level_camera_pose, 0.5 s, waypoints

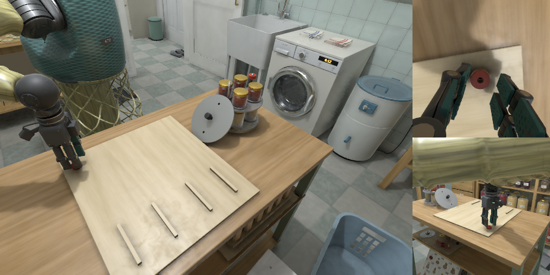R -398 512 482, 1 100 1, -24 -1 97, 40. Base. Camera 565, 2 65 76, 100 -3 0
R401628371501600501476499597040 B500500500

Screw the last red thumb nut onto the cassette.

R400633370501600500475500597040
